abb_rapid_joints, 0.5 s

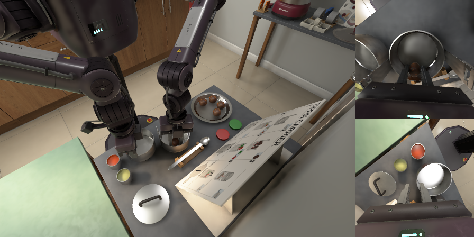R joints 117 39 -132 114 -60 9 105, 435 -189 111, 0 0 -100, -82 57 0, 26. L joints 94 4 -117 82 -57 7 130, 482 -43 41, 3 -11 -99, 62 78 -7, 29. Torso joints 735. Camera 734 -273 612, -44 43 -78, 72 69 -3
T_ROB_R: MoveAbsJ [116.8,38.7,-131.7,113.9,-59.9,9.3,104.9], vmax, fine, tool0;
T_ROB_R: g_MoveTo 26.2;
T_ROB_L: MoveAbsJ [93.7,4.5,-117.1,81.6,-57.1,6.8,130.5], vmax, fine, tool0;
T_ROB_L: g_MoveTo 29.2;
Set_torso [734.9];

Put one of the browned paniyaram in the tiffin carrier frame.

T_ROB_L: MoveAbsJ [91.8,3.8,-117.9,79.9,-56.0,5.8,129.6], vmax, fine, tool0;
T_ROB_L: g_MoveTo 39.3;
